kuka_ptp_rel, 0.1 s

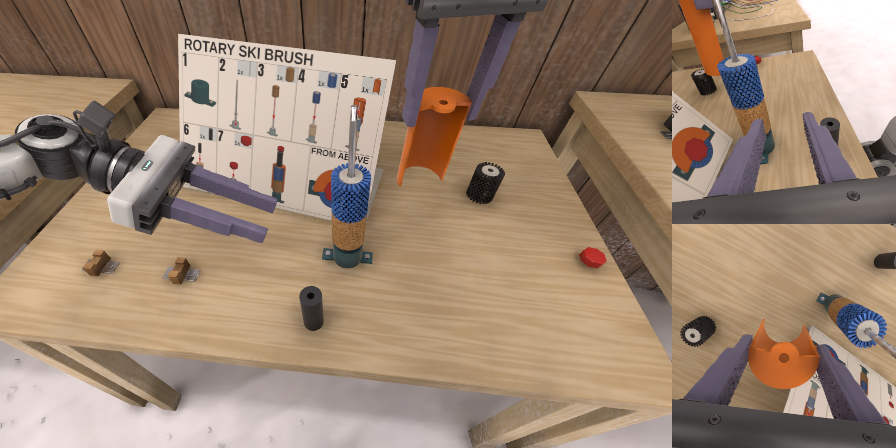R joints 118 15 -103 65 -66 94 31, 547 -86 270, 7 2 -100, -30 95 0, 73. L joints 69 68 -81 100 -30 58 94, 436 142 158, -1 -93 -37, -100 1 0, 45. Torso joints 260. Camera 148 8 486, 66 7 -75, 11 -99 0

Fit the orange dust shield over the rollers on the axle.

R: PTP_REL {A1 0.69, A2 -4.34, A3 0.51, A4 -4.41, A5 0.61, A6 1.02, A7 3.22}
R: GRIP(67.8)
L: PTP_REL {A1 0.01, A2 0.03, A3 0.00, A4 0.06, A5 -0.01, A6 -0.03, A7 0.01}
